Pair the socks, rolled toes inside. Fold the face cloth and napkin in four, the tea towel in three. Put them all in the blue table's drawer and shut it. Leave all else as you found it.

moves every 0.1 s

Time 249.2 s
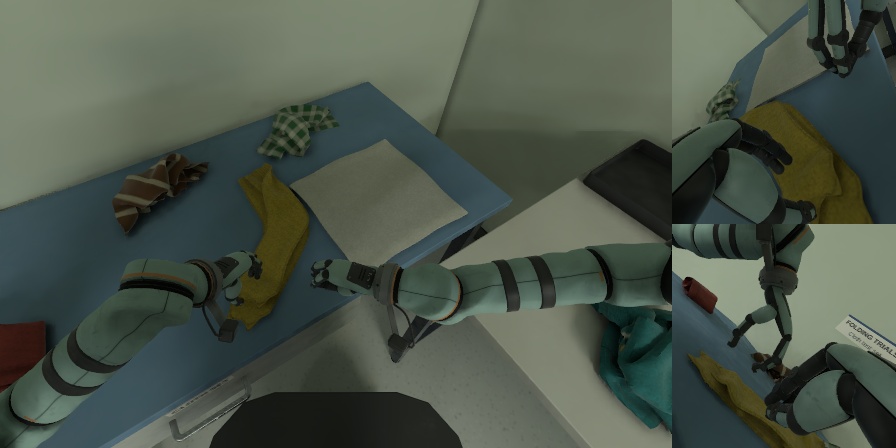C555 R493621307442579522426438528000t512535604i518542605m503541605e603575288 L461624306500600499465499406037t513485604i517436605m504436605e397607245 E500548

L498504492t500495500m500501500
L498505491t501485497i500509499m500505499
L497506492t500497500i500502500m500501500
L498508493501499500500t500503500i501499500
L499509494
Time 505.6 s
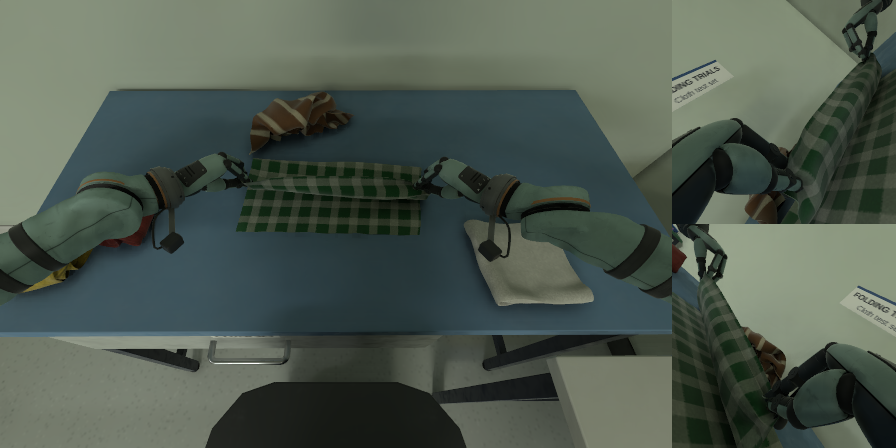C559 R539605336460582541442442558000t515540603i519545607m504530601e624575256 L459605339542582539440557445000t514462605i519456606m503462605e377578255 E500548

R498504487496498496500 L499504488497501503500
R499505487496499496500 L499504488497501504500
R499505488497500497500 L499505488497501504500
R498506488497500497500 L499505488497500503500
R498506488497499497500 L500505488497500503500
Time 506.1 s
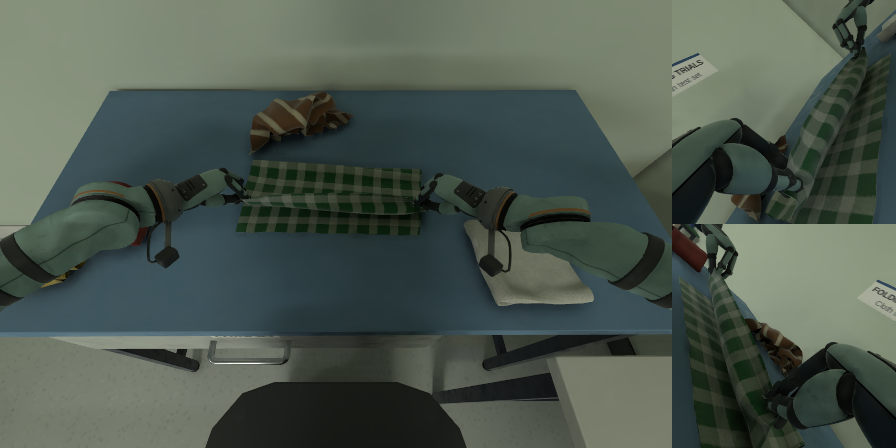C559 R538609329465587534438451561000t515541602i519545606m504530601e625574254 L458609332536587533435549442000t514462605i519456606m503462605e376578252 E500548

R499506488497500497500 L500506488497500503500
R499507489497500497500 L500507489497500503500
R499506490498500497500 L500506490497500502500
R500504492498500498500t503524486 L500505492498500502500
R500503495 L500503494
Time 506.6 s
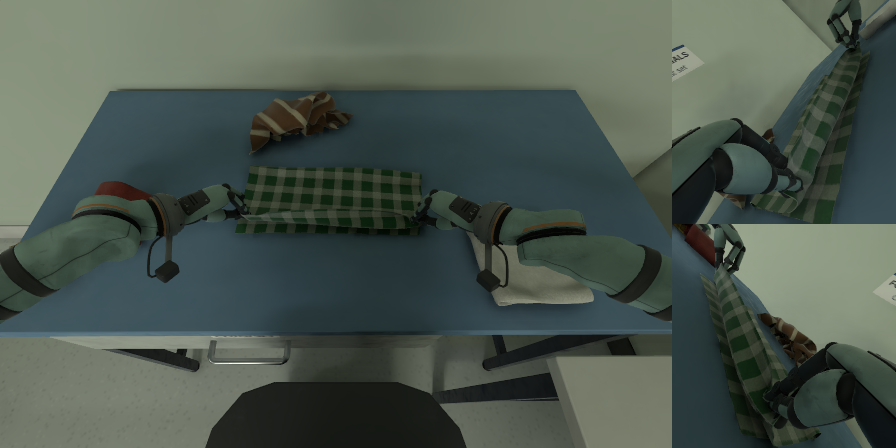C559 R538613324469590530435457563000t514542602i519544606m504531601e625575253 L458614327532590529433543439000t514462605i519456606m503462605e376579249 E500548

R500501497t503523486
hold
hold
hold
hold
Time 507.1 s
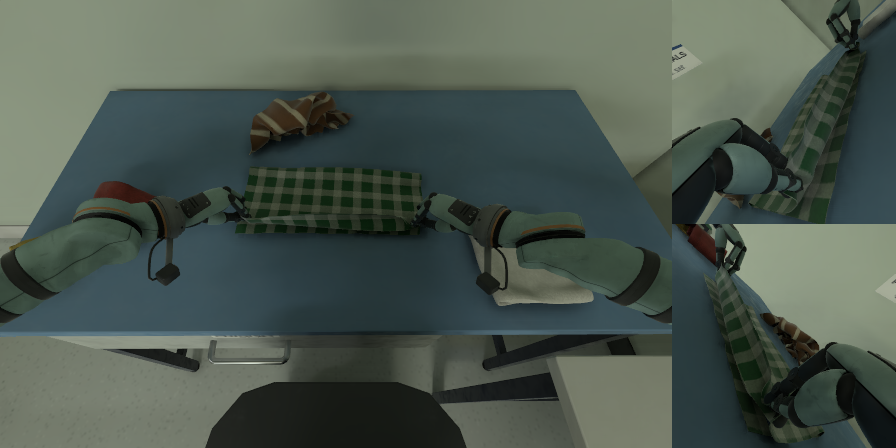C559 R538614323469590530435457563000t512543602i519542606m504532602e625576253 L458614326532590529433543439000t514462605i519456606m503462605e376579249 E500548

hold
hold
hold
hold
R500499500
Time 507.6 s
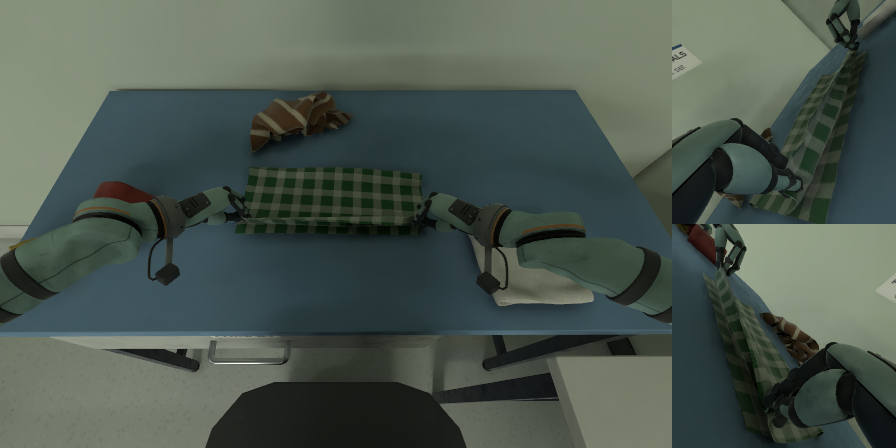C559 R538614323470591530435458563000t512543602i519541605m504531601e625575253 L458614326532590529433543439000t514462605i519456606m503462605e376579249 E500548

hold
hold
hold
R501494500 L500495500
R501490501 L500490501
R501486503 L501485504
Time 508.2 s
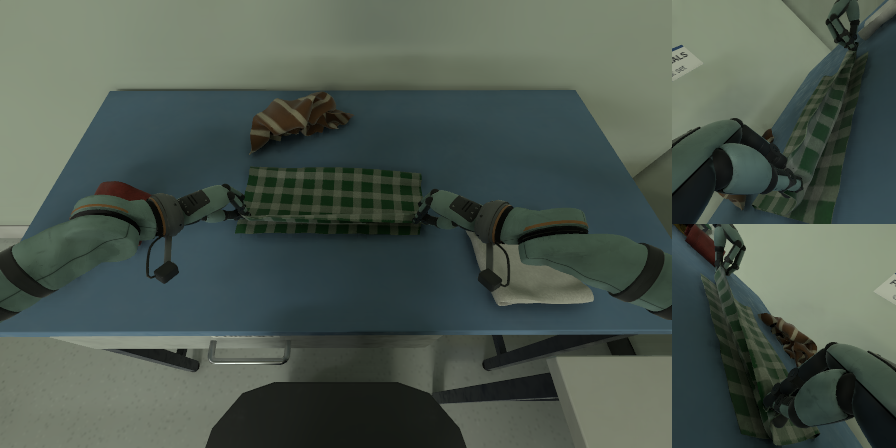C559 R538612324470591530435457563000t512543602i519541605m504531601e625574253 L458612326532590529433543439000t514462605i519456606m503462605e376578250 E500548

R501481505 L501481506
R502479507501500501500 L501479508
R502478508 L501478509501500499500
R501478509 L501478510
R501479510 L501479511
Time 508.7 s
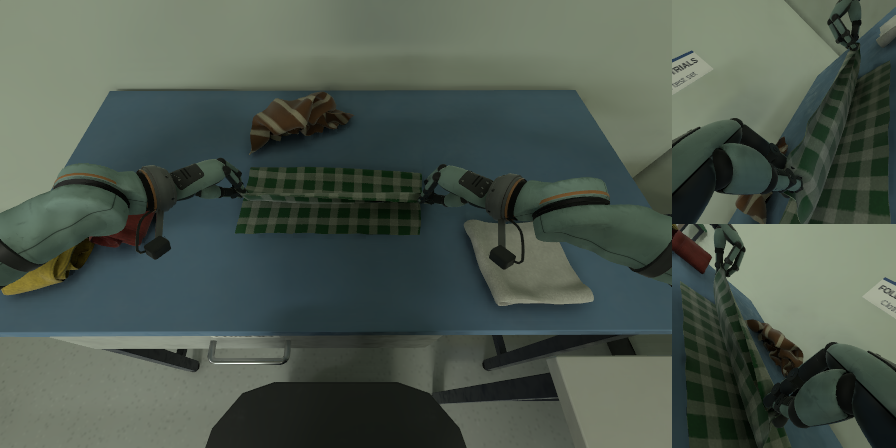C559 R539602328469590530435457563000t512543602i519541605m504531601e627566258 L459602331532590529433544440000t514462605i519456606m503462605e375573255 E500548

R502480512 L501480512
R502480513 L501480513
R501480513 L501480513
R501481513 L501481513
R501481514501501500500 L501482514
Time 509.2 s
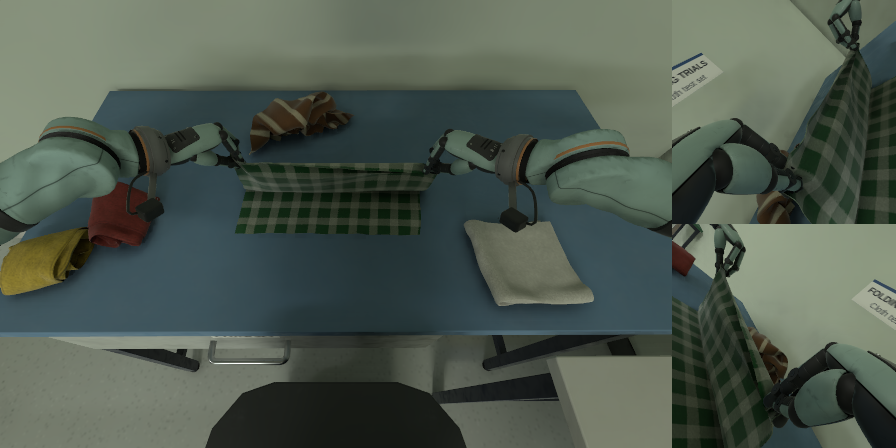C559 R539592336469590530435457563000t512543602i519541605m504531601e626558263 L459591339532590529433544440000t514462605i519456606m503462605e376568263 E500548

R501482515 L501483515500499500500
R501483516 L501484516500498500500
R501484517500501500500 L501485516
R501486518500502500500 L501487517501499500500
R501489519 L501489518501498500500
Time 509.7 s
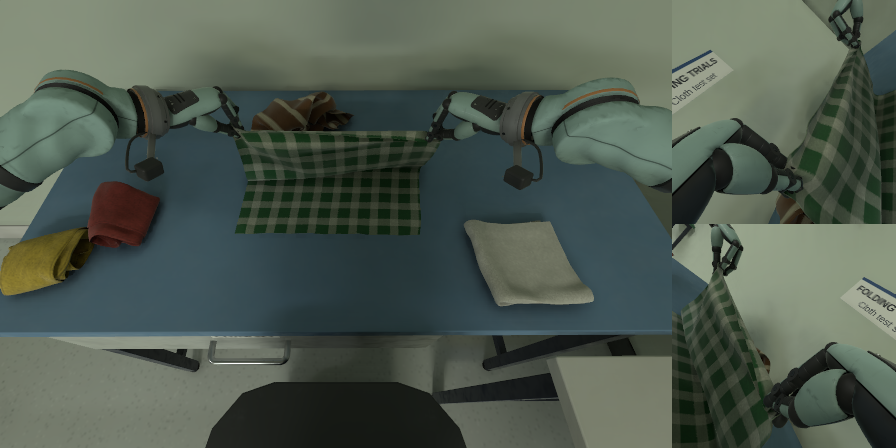C559 R540583346470590531437457564000t512543602i519541605m504531601e624553269 L460584349532590530434543438000t514462605i519456606m503462605e380565270 E500548

R501493521501501500500 L501492519
R501496521501502500500 L500496520
R501497522 L501498519500498500500
R501498522 L501498519
R502499521500502500500 L501498519501499500500
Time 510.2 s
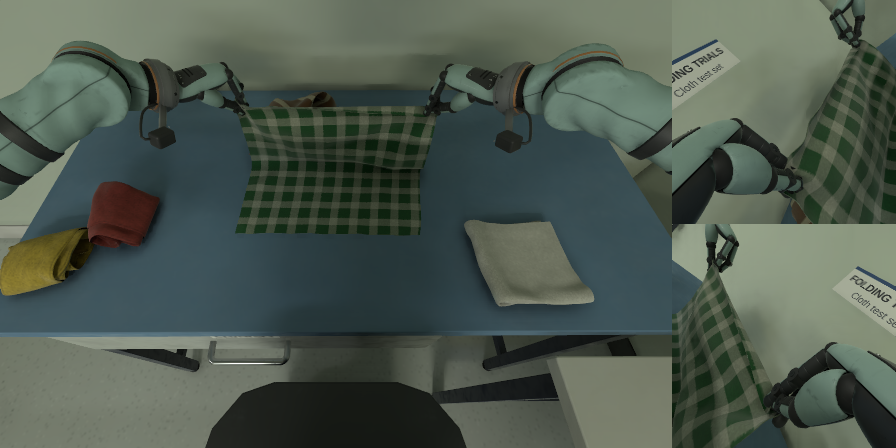C559 R540582358470590532438456565000t512543602i519541605m504531601e619554276 L461582360531590530436543437000t514462605i519456606m503462605e385565277 E500548

R502499521 L501498519501498500500
R501499522 L500498519
R501499522501501500500 L501498518
R501501521501502500500 L501500518
R500503520 L500501518
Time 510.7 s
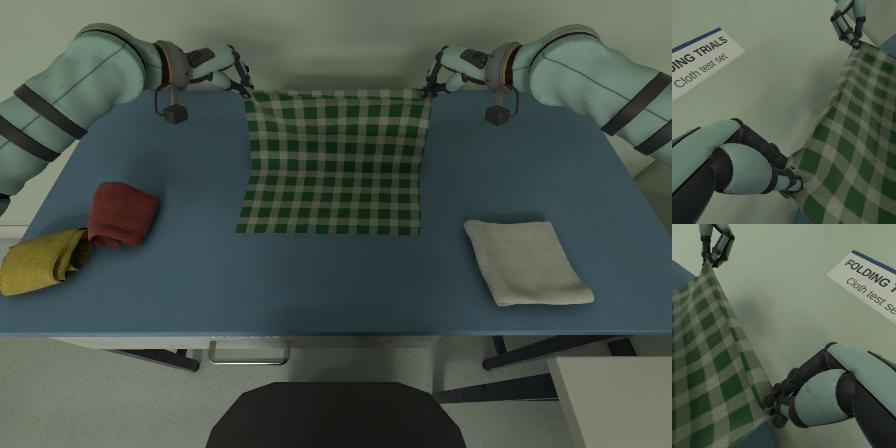C559 R541582371471590532440456567000t512544601i519541605m504531601e612556283 L461583371531590531437544436000t514462605i519456606m503462605e392566284 E500548

R500510517 L500507515500499500500
R500515513 L500513511
R500518507 L500517506
R501519502 L500518501
R500519495e498509499 L500518494
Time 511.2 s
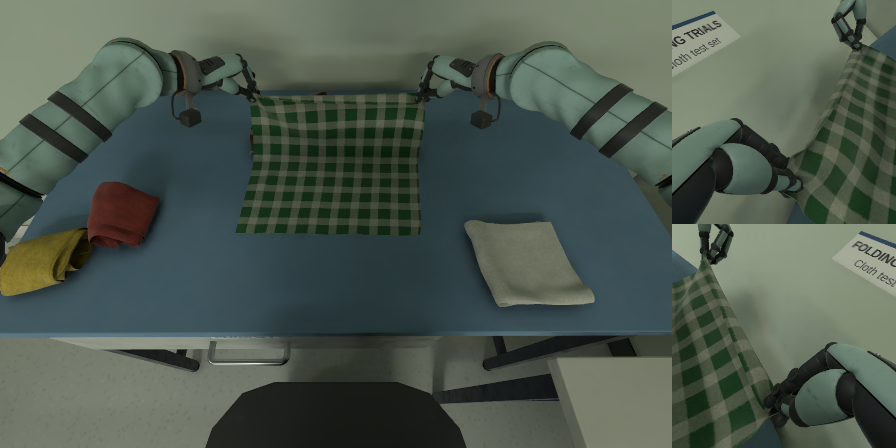C559 R541590377471590532440456567000t512546601i519540605m504531601e607562286 L461590377531590531437544435000t514462605i519456606m503462605e396570286 E500548

R499518489e502507496 L499518488
R499517486 L499517485
R499515485 L499516484
R498515483 L499515483
R498514482 L498514482
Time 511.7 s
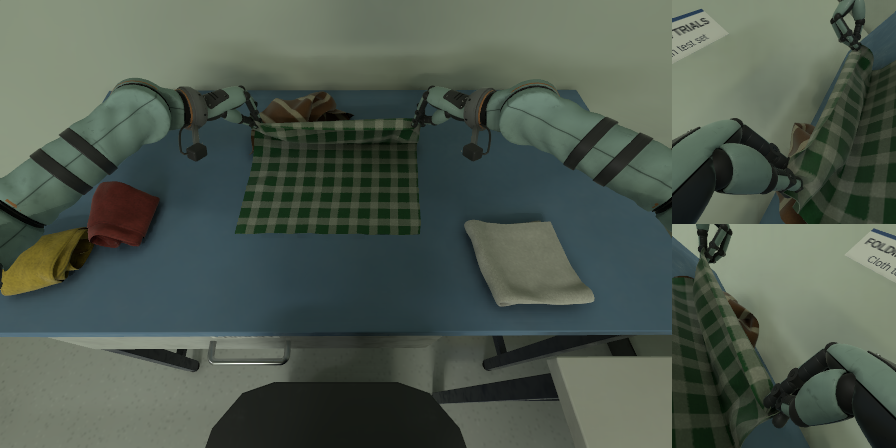C559 R541602371471590533440456567000t512546601i519540605m504531601e610566282 L461601370530590532438544435000t514462605i519456606m503462605e393575280 E500548

R498512481 L498513481
R498511480 L499511480
R499510479 L499510479
R499509478 L499510479
R498509477 L499509479500500500500
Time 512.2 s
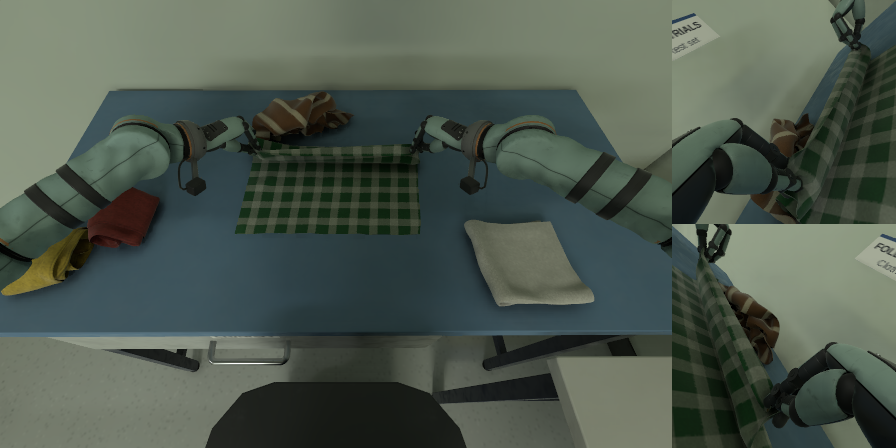C559 R540609360471590533440456567000t512546601i519540605m504531601e614571275 L460608359530590532438544435000t514462605i519456606m503462605e388579272 E500548

R498508477 L499508479
R498507477 L499507479
R498506477 L498507479
R498505477 L498506479
R498505477 L499505479
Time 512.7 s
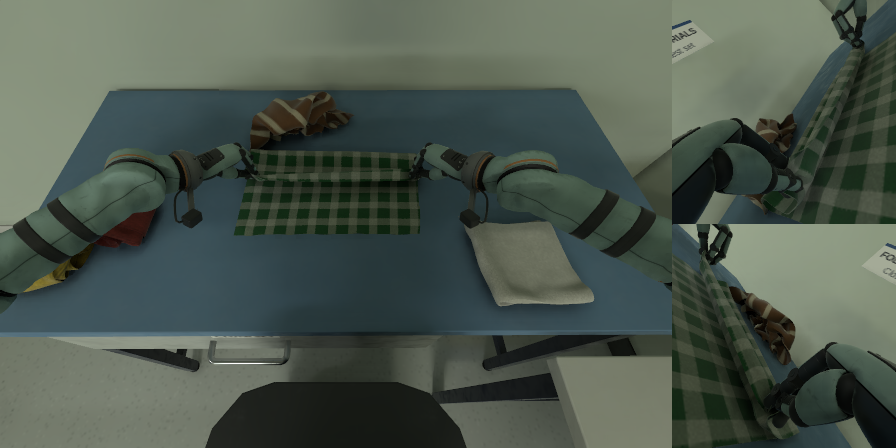C559 R539613349471590533440456567000t512546601i519540605m504531601e617577266 L459613349530590532438544435000t514462605i519456606m503462605e384582263 E500548

R498504477 L499505478
R499503477 L499504479
R499502477 L499502480
R498502479 L499502481
R498501484 L499501485
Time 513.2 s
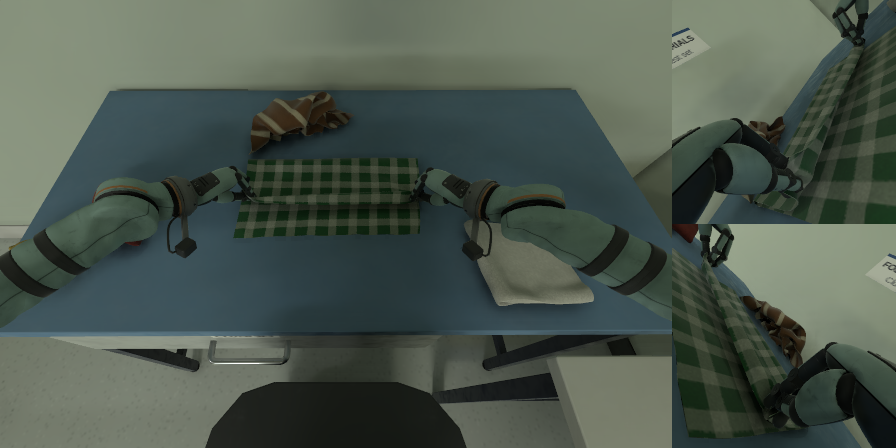C559 R538615337471590533440456567000t512546601i519540605m504531601e620582257 L458615338530590532438544435000t514462605i519456606m503462605e381585255 E500548

R499500489 L499500489
R500499494
hold
hold
hold
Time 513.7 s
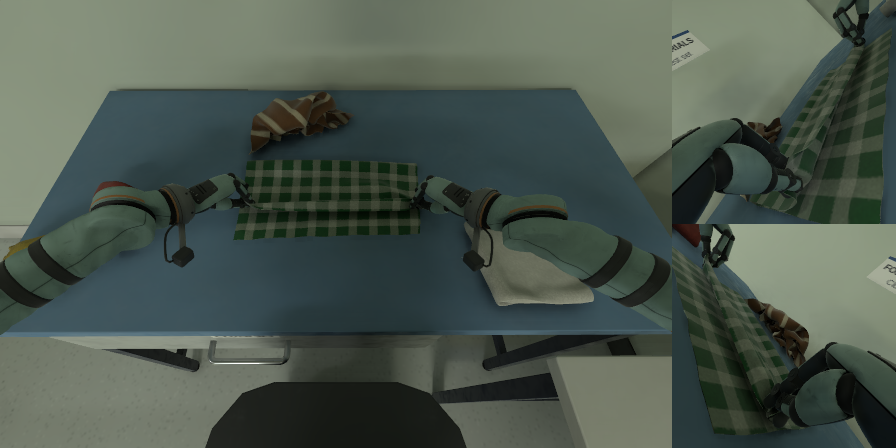C559 R538616333471590533440456567000t512546601i519540605m504531601e620583255 L458616335530590532438544435000t514462605i519456606m503462605e380585252 E500548

R499499498 L500499497
R499499496501501501500 L500499494501499499500
R499499493501502501500 L501499491501498499500
R498499492502502501500 L502499489502497499500
R498499492502503501500 L502499489502497498500
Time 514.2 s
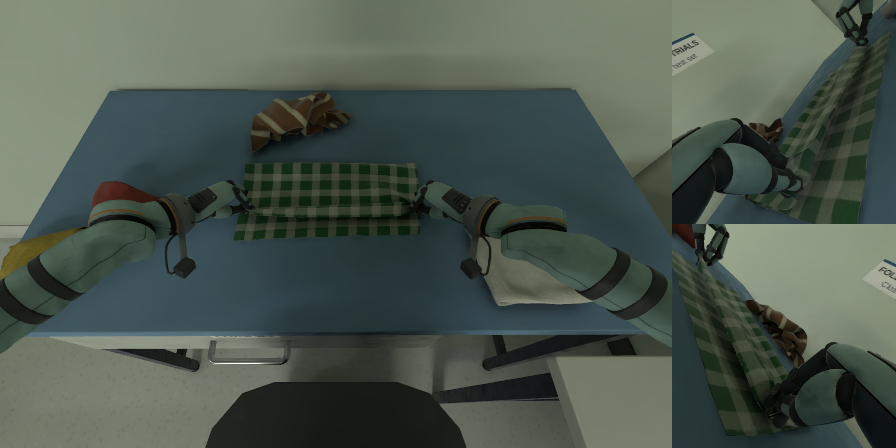C559 R538616331470589535442454568000t512546601i519540605m504531601e619586252 L458616331531589534440546434000t514462605i519456606m503462605e381588248 E500548

R498500491502503502500 L501499488502497498500
R498500491502503502500 L501500488502497498500
R498500491502503501500 L501500488502497499500
R499499492502503501500 L501499488502497499500
R499499492502503502500 L501500489502497499500
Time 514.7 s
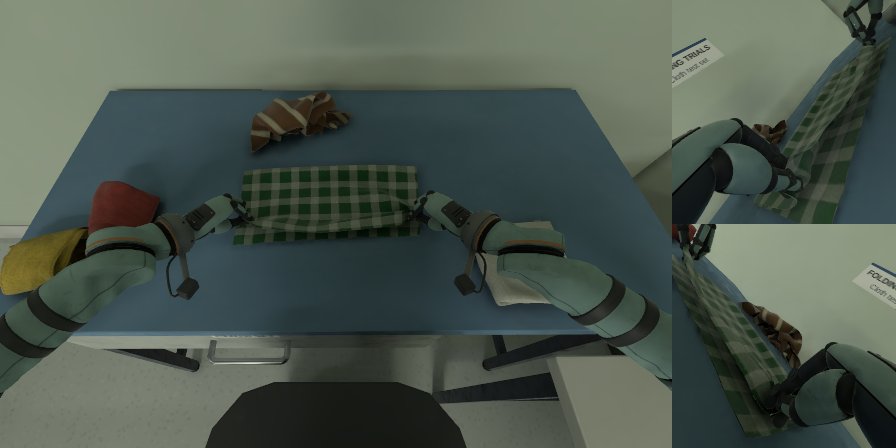C559 R537616327470587540448450569000t512546601i519540605m504531601e617593245 L459616325531586539446550433000t514462605i519456606m503462605e383594239 E500548

R499500494 L501500492
R499499495501501501500 L501499494501499499500
hold
L500499498
hold
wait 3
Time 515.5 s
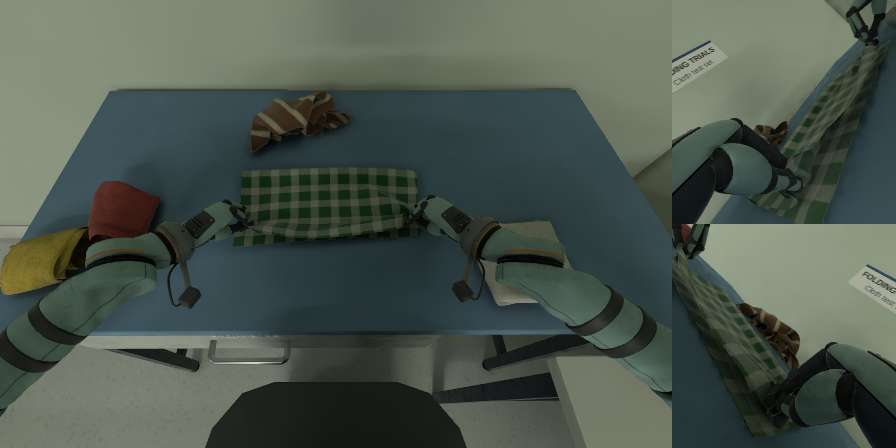C559 R536616326470586542450448569000t512546600i519540605m504531601e616595242 L459617323532586541447552433000t514462605i519456606m503462605e384596235 E500548

hold
hold
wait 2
R500499499
hold
hold
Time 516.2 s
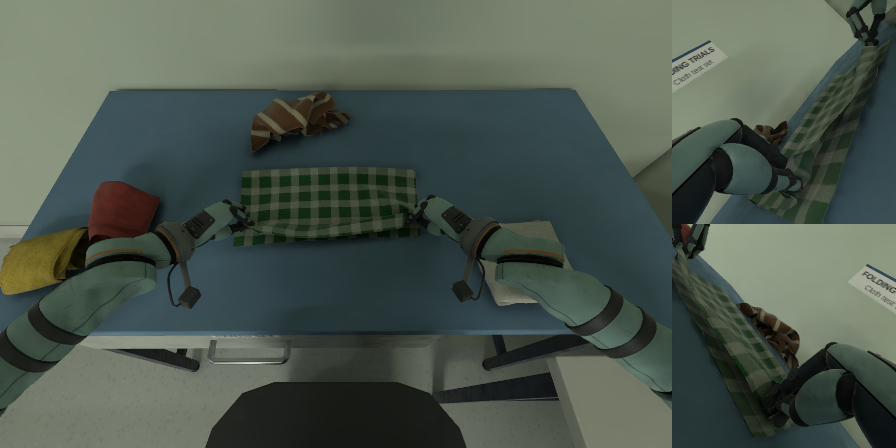C559 R536617326470586542450448569000t512546600i519540605m504531601e615595242 L459617323532586541447552433000t514462605i519456606m503462605e384596235 E500548

Rt505518489i496481489m500498498 Lt504467482i496524488m501509495
Rt503504497i498491496m499508502 L500498499t501483492i498512495m500499499
R500498499500500499500t501482503i499510500m499520504 L500498499499500501500t499508499i500493499m500487500
R501497499499500499500t501470504i500522501m499532506 L499498499t499520500i499486500m500477502
Rt501467504i498522500m498531505 L499497499t499525499i499480499m500480501
R501498499499500499500t499461505i498520498m500530504 L499497498499500500500t499519499i499484499m500485500
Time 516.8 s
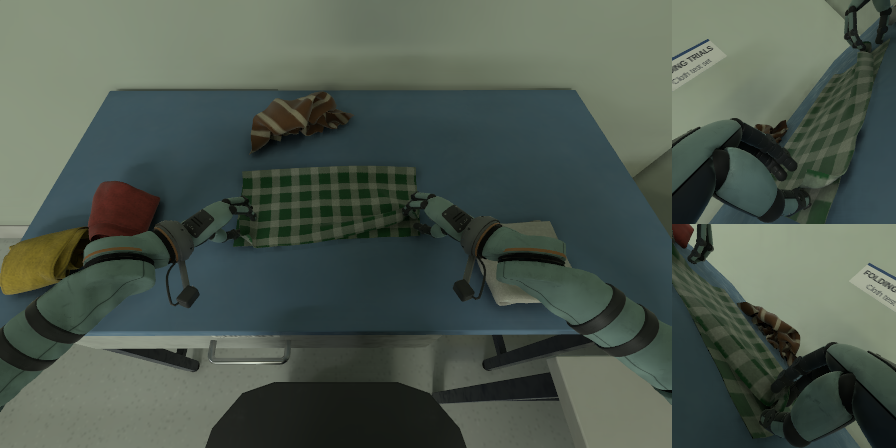C559 R537616326471586541449450570026t514522604i519560606m503560605e616595242 L459616323531586540447550432027t513480605i518440606m503441606e384596236 E500548

R501498499t499484501i498507499m501511500 L499497498499500501500t500508499i499493499m500494499
R501498499499500499500t499494501i499501500m501502500 L499498499499500501500t500504500
R501499499t499500501i500500501m500500501 L499498499
R501499499499500500500t500511499i500494500m500496499 L500498499499500501500
R501499499499500499500t501520495i500488498m500493498 L500498498
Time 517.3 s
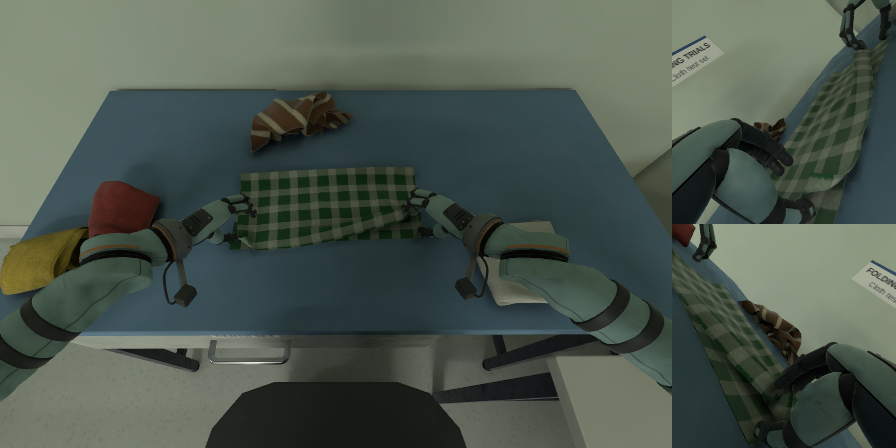C559 R537616325472588539449452571034t513518604i518564605m504565605e617593243 L458616323530588538446548431035t513485604i517436605m503437605e383595237 E500548

R500498499499500499500t501520495i499487498m500493498 L499497498499500501500
R500497498t499491502i500503501m500501501
hold
Rt499484503 Lt500499500
hold
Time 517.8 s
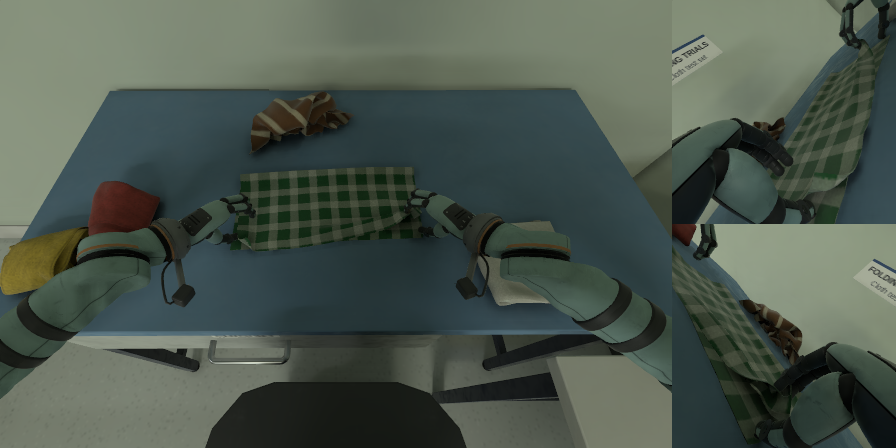C559 R537615325472588538448453571032t513518605i518562605m504563605e617593244 L458615322529588537445547431036t513485604i517436605m503437605e383594237 E500548

hold
Ri500501500
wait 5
R501497499499500499500 L500497499499500501500
R503495499498499498500 L498495499498501502500
R504493499497498498500 L496493498497502502500e493490507
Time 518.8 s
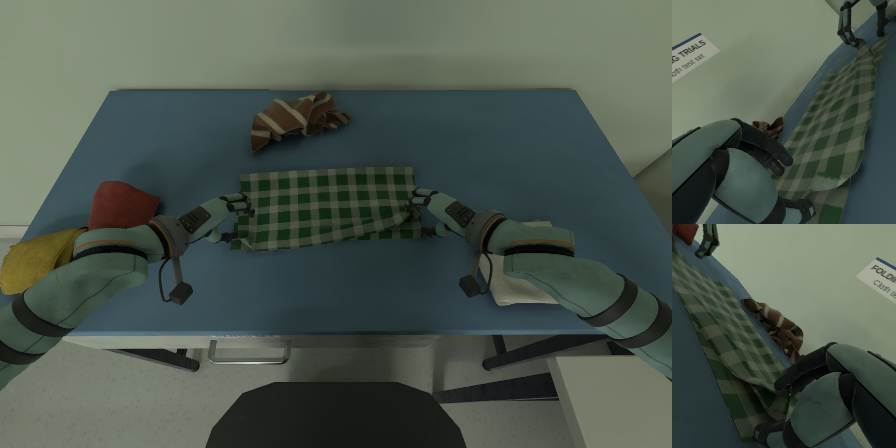C559 R538615325473589537447455572035t513516604i518563606m504563605e618591245 L458615322528589536444545430035t513485604i517436605m503437605e382593238 E500548

R505492498496497497500 L494491497496503503500e490485508
R506491498495496496500 L493490497496503504500
R507490498495496496500 L493490498495504504500
R507489498495497496500 L494490498495504504500
R507490498495497496500 L494490497495503504500
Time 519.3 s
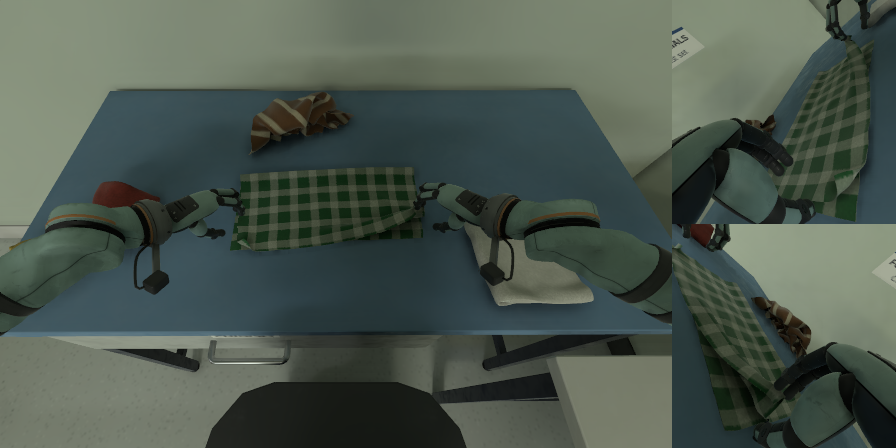C559 R541610324478594527440465572035t513516604i518563606m504563605e624579251 L454610321524594526437535431035t513485604i517437605m503437605e376582243 E500548

R507490497495497496500 L493490497496503504500
R506490498496497497500 L494490498496503504500
R504492498497497497500 L495492498497503503500
R503495498498498498500 L497495498498502502500
hold
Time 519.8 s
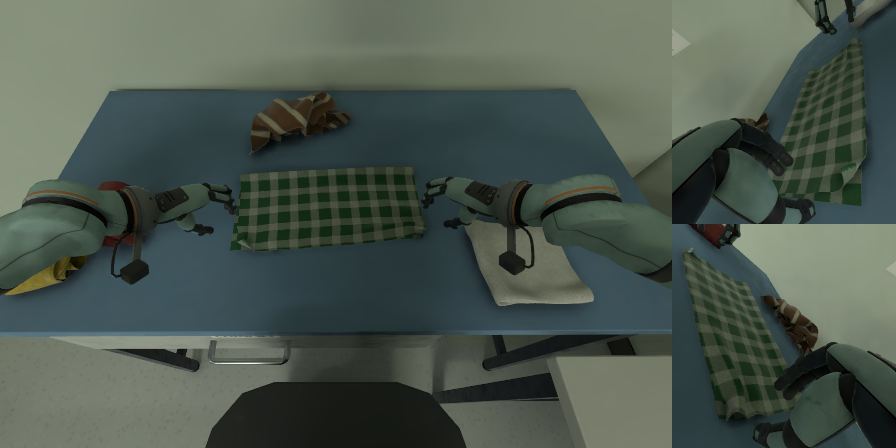C559 R544607323482596520434474571035t513516604i518563606m504563605e627569255 L451607320518596519432526432035t513485604i517437605m503437605e372573247 E500548

R501498499 L500498499
L500498499
hold
R499498499t500497500i500502500m500503500 Lt500503500i500497500m500496500
R496497499499498499500t500492500i500508500m500508500 L503498503500502500500t500509500i500491500m500491500
R491497499499495499500t500487500i500513500m500513500 L508496507499504501500t500514500i500486500m500486500
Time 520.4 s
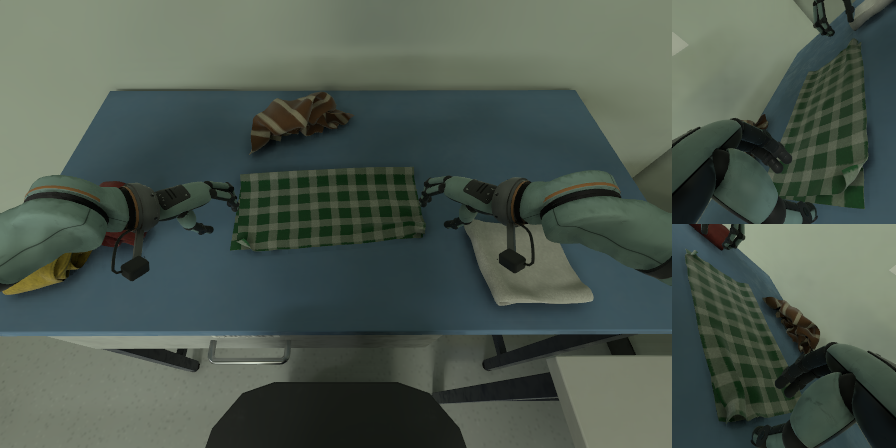C559 R543606323483597518432475569044t512511604i518568606m504568605e627569256 L452606321519597518430526433046t513490604i517431605m503431605e372573249 E500548

R485496499499491499500t500487500i500513500m500513500 L513495512499507502500t500513500i500488500m500488500
R481495498499488499500m500508500 L517495516499509501500t500508500
R478495498498486499500 L520495517498510501500
R476495498498486498500 L521495518498511502500
R476495498498486498500 L522495519499511503500
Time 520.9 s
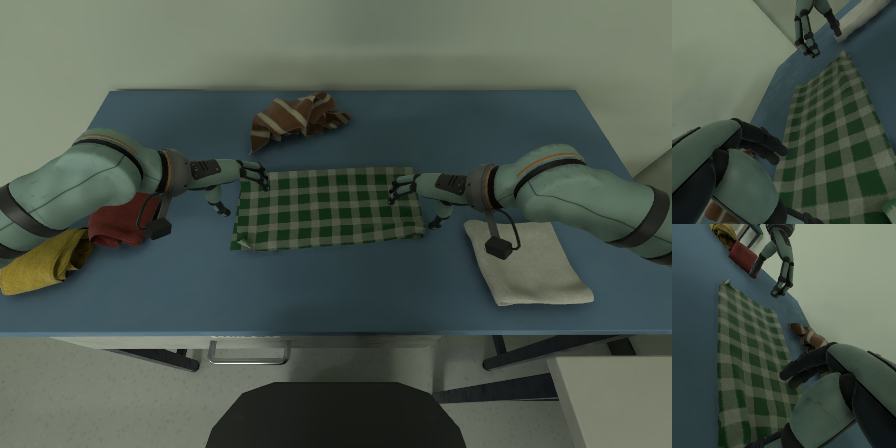C559 R533605322482598512419478554065t512500604i518578606m504578605e622568266 L461605329518598512419521445066t513500604i517421605m503421605e379573264 E500548

R475496498498486498500 L522496518499511503500
R475497498498486497500 L523497518499511503500
R475497498499486497500 L523497518499511503500
R474498498499486497500 L523497518499511503500
R473499498499486496500 L524498518499510503500
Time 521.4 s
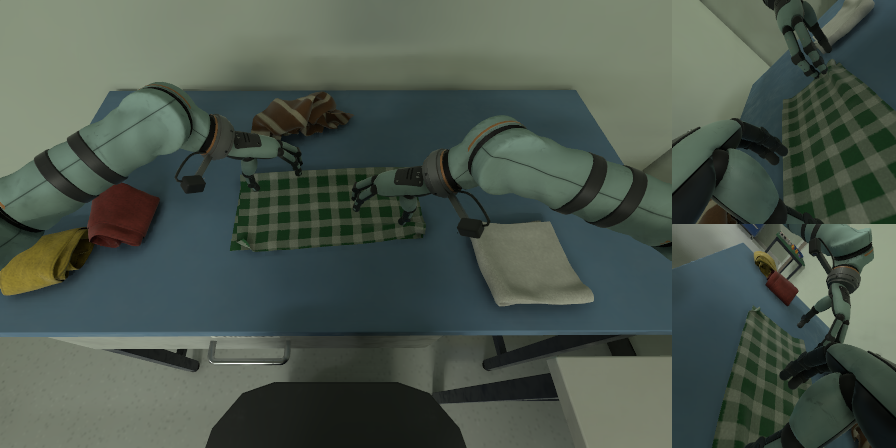C559 R519604321485599504406485530066t512500604i518578606m504578605e612568280 L474604340514599505408515463066t513500604i517421605m503421605e393573281 E500548

R473500498499486496500 L525501517499510504500
R474503498499487496500 L525503517499511505500
R474506499499487495500 L524506516499511505500
R474508499500488495500 L524509515500510505500
R476510499500489495500 L523510514500509505500
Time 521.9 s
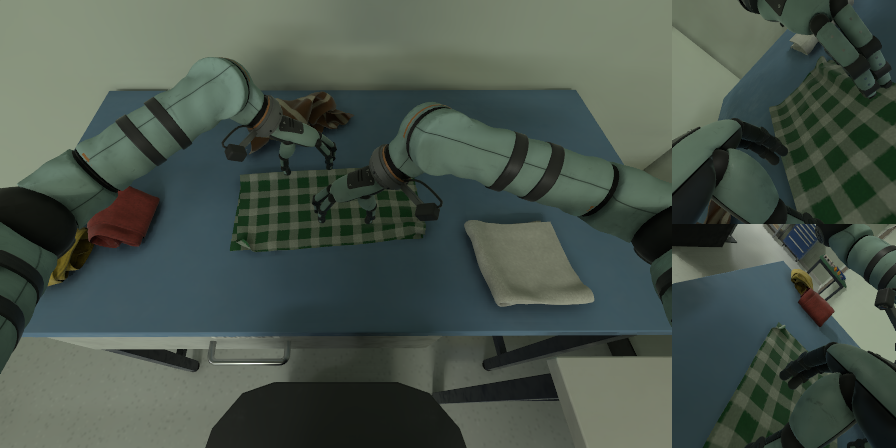C559 R503608321495600499400495503066t512500604i518579606m504578605e596569291 L488608350505600500401505485066t513500604i517421605m503421605e412572295 E500548

R479510498500490496500 L521510512500508504500
R484508498501493497500 L516508509500506503500
R489505499501495497500 L511505505501504503500
R494502499 L505502502
L501499500
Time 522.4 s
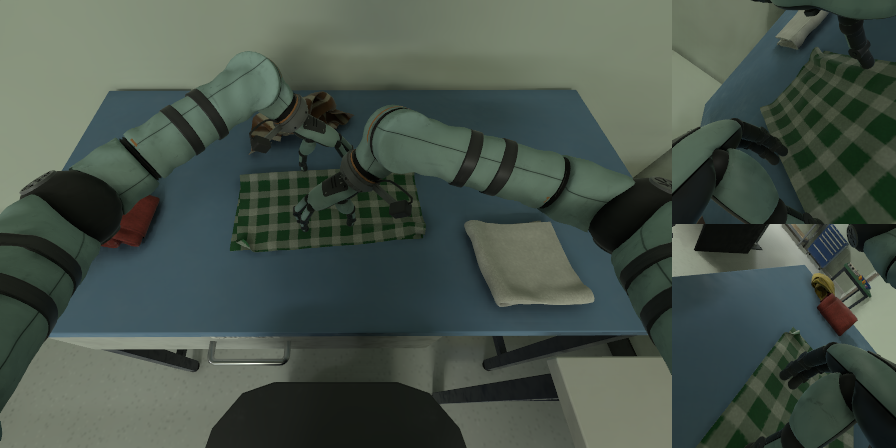C559 R497612321501600499400501493066t512500604i518578606m504578605e586570296 L495612354500600500400500493066t513500604i517421605m503421605e425571299 E500548

hold
hold
R500500499 L500500499
R500502499 L500501499
R500503499 L500503498
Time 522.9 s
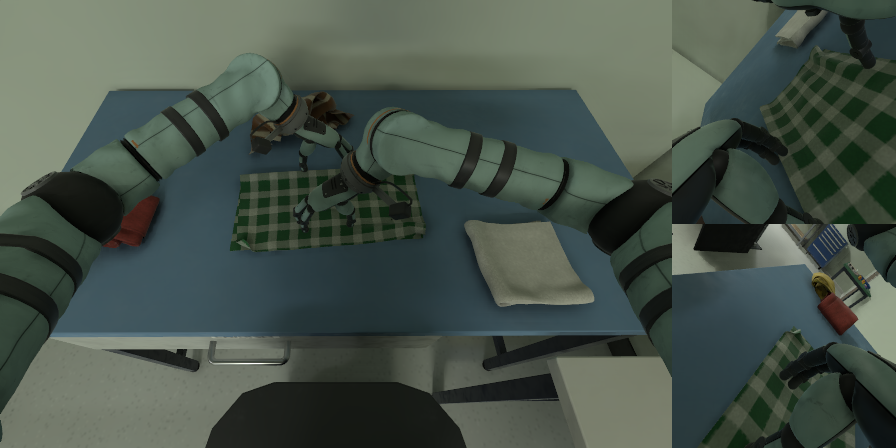C559 R497613321500600499400500493066t512500604i518578606m504578605e586571296 L495613354500600500400500493066t513500604i517421605m503421605e425571299 E500548

R500505499 L500505498
R500506499 L500505499
R500506499 L500506499
R500506499 L500506499
R500505498 L500505499
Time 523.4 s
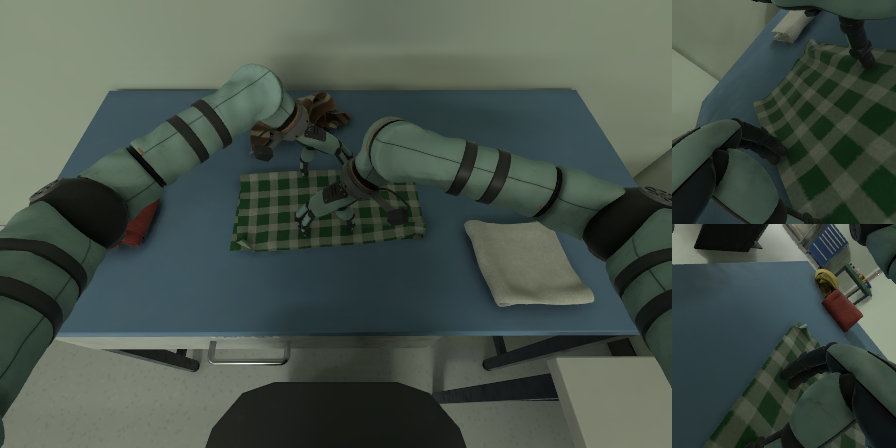C559 R497617321500600499400500493066t512500604i518579606m504578605e586573295 L495617354500600500400500493066t513500604i517421605m503421605e425573299 E500548

R500504498 L500503498
R500502499 L500502498
hold
hold
Rm500501500
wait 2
Rt500506500i500496500m500495500 Lt500494500i500506500m500505500
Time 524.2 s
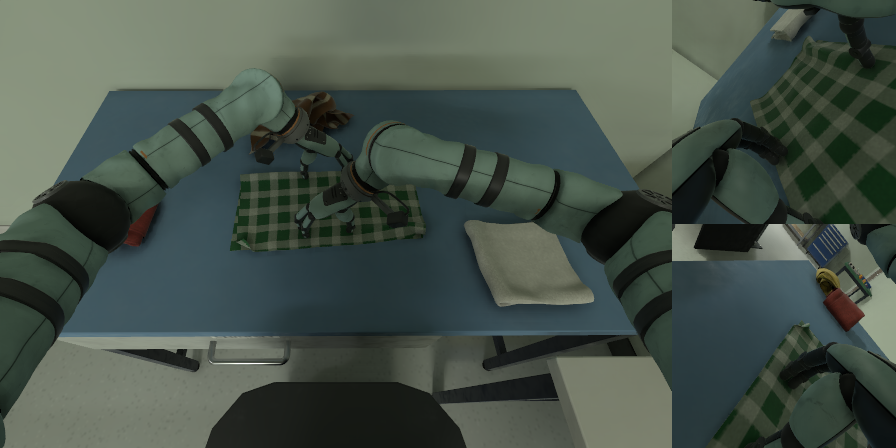C559 R497618321500600500400500493066t512500604i518579606m504578605e586574295 L495619354500600500400500493066t513500604i517421605m503421605e426574299 E500548

hold
Rm500495500 Lt500494500i500506500m500505500
Rt500505500i500496500m500495500 Lt500495500i500506500m500505500
Rt500505500i500496500m500495500 Lt500495500i500506500m500505500
Rt500505500i500496500m500495500 Lt500495500i500506500m500505500
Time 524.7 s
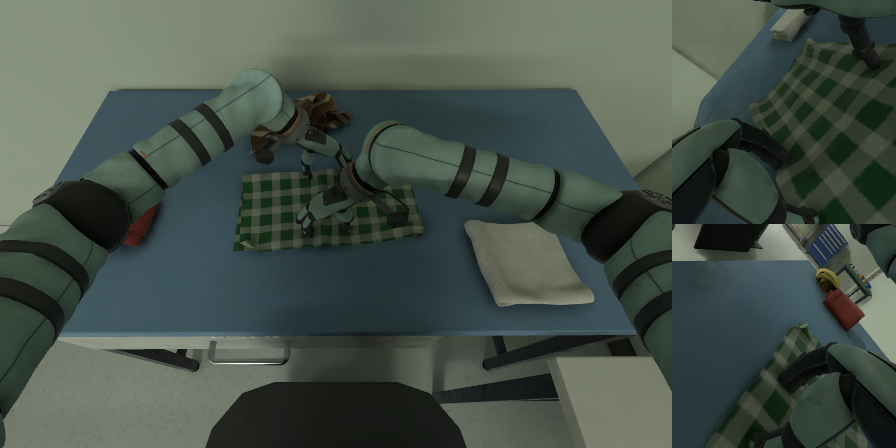C559 R497618321500600500400500493051t513508604i518573606m504571605e586574295 L495619354500600500400500493048t513491604i517432605m503429605e426574299 E500548

Rt500505500i500496500m500495500 Lt500495500i500505500m500505500
Rt500504500i500496500m500495500 Lt500495500i500505500m500505500
Rt500504500i500496500m500495500 Lt500496500i500505500m500505500
Rt500504500i500495500m500495500 Lt500496500i500504500m500505500
Rt500504500i500495500m500495500 Lt500496500i500504500m500505500
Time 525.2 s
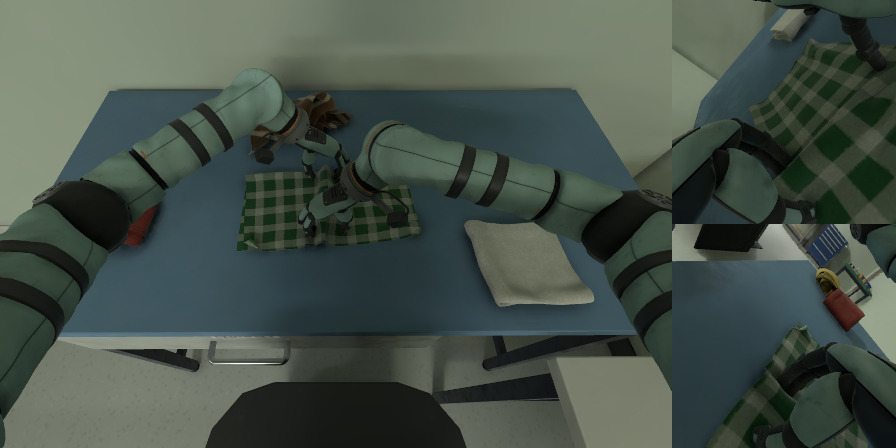C559 R497618321500600499400500493040t513514604i518567605m504565605e586574295 L495618354500600500400500493035t513485604i517439605m503437605e426574299 E500548

Rt500504500i500495500m500495500 Lt500496500i500504500m500505500
R500500499t500504500i500495500m500495500 Lt500496500i500504500m500505500
Rt500504500i500495500m500495500 Lt500496500i500504500m500505500
Rt500504500i500495500m500495500 Lt500496500i500504500m500505500
Rt500504500i500494500m500495500 Lt500496500i500504500m500505500
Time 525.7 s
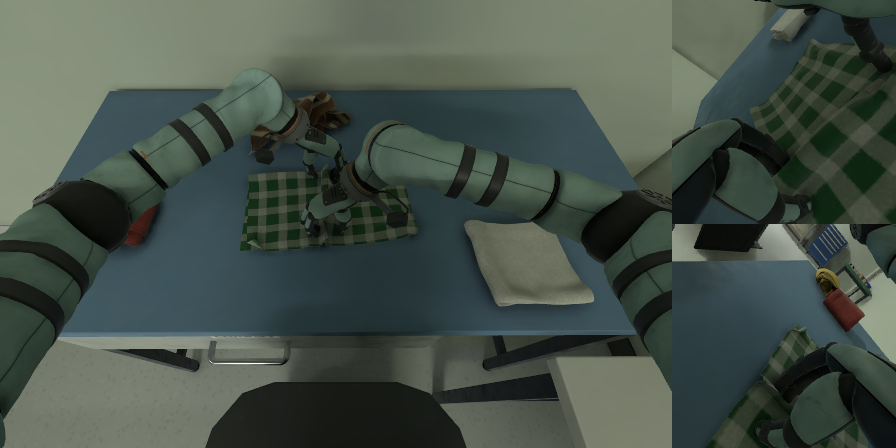C559 R497618321500600499400500493028t513519605i518561606m504557605e586574295 L495618354500600500400500493023t513480604i517444605m503444605e426574299 E500548

Rt500504500i500494500m500495500 Lt500496500i500504500m500505500
Rt500504500i500494500m500495500 Lt500495500i500504500m500505500
Rt500505500i500494500m500495500 Lt500495500i500505500m500505500
Rt500505500i500494500m500495500 Lt500495500i500505500m500505500
Rt500505500i500494500m500495500 Lt500495500i500505500m500505500
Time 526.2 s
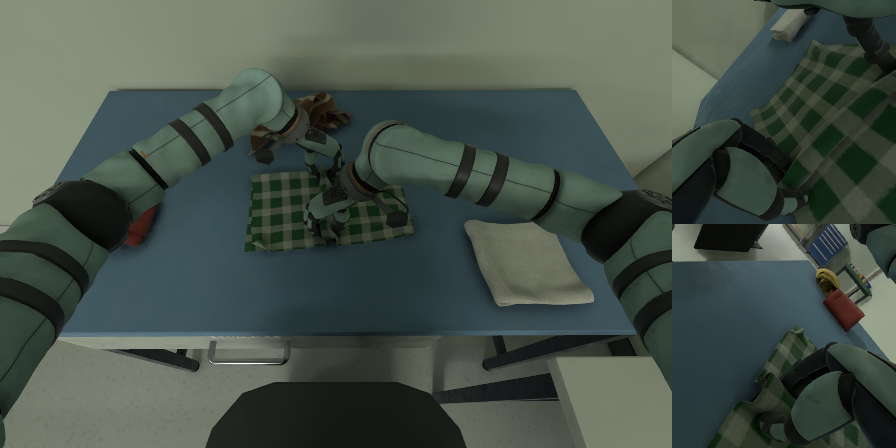C559 R497618321500600499400500493014t513525605i518553606m504550605e586574295 L495618354500600500400500493010t513474605i517451605m503452605e426574299 E500548

Rt500505500i500494500m500495500 Lt500495500i500505500m500505500
Rt500505500i500494500m500495500 Lt500495500i500505500m500505500
Rt500506500i500494500m500494500 Lt499495500i500505500m500505500
Rt500506500i500493500m500494500 Lt499494500i500506499m500506500
Rt500507500i500493499m500494500 Lt500493499i500506498m500506499
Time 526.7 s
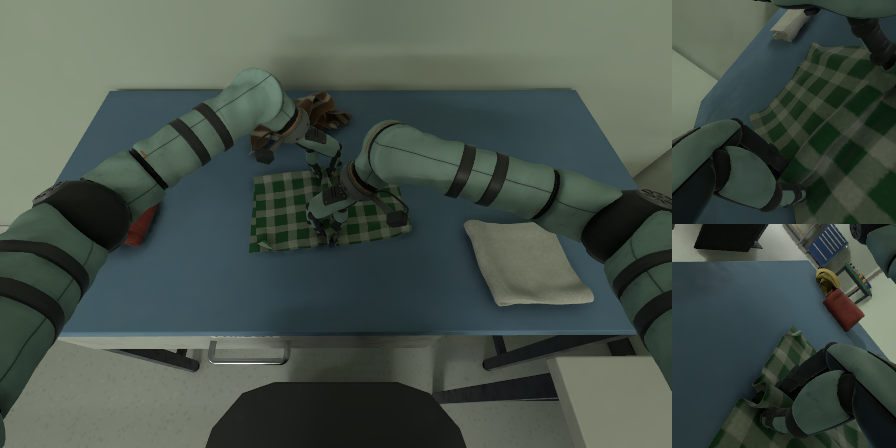C559 R497618321500600500400500493004t512528606i518545606m504544607e585574295 L495618354500600500400500493001t513470606i518456606m503458606e426574299 E500548

Rt500503499i500492498m500495499 Lt500494499i500503499m500502499
Rt501510497i499494498m500495498 Lt501485495i499509497m501505497
Rt502522492i498488495m500492495 Lt502475489i498516493m501508495
Rt503531487i498483492m501489494 Lt503469485i498520490m501511494
Rt504534485i498482491m501488494
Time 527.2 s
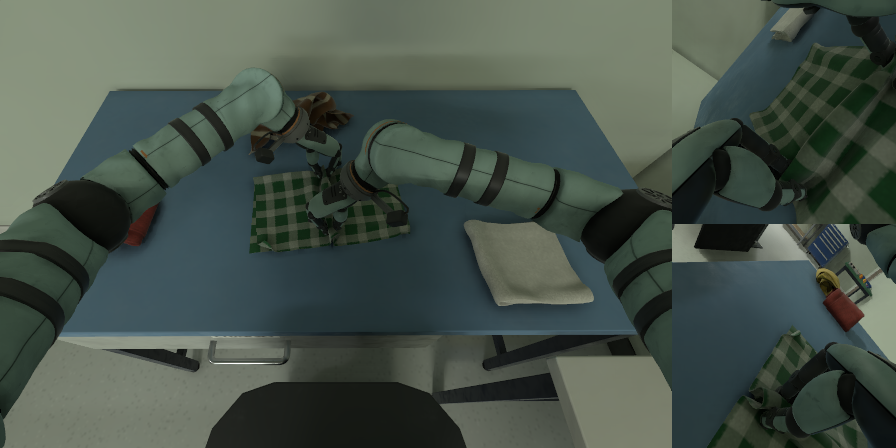C559 R497618321500600500400500493001t512528606i517541605m501542606e585574295 L495618354500600500400500493000t513469605i518458605m504458606e426574299 E500548

hold
hold
Rm501488493
hold
hold
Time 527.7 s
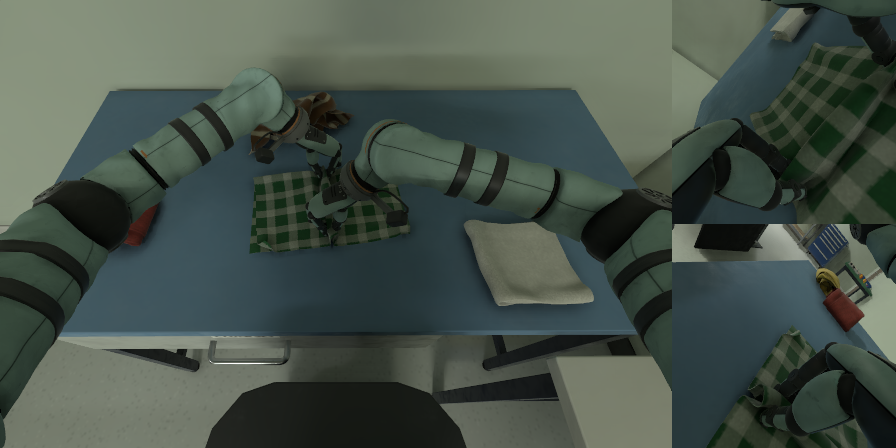C559 R497618321500600500400500493001t513529606i518541605m503542606e585574295 L495618354500600500400500493000t513469605i518458605m505458606e426574299 E500548

hold
Rt504534484
hold
hold
hold
hold
hold
L499501499
hold
hold
hold
hold
hold
R501503499
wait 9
R500500500 L500499500
R500497500500500501500 L500496500
R501493499 L499492499500500499500
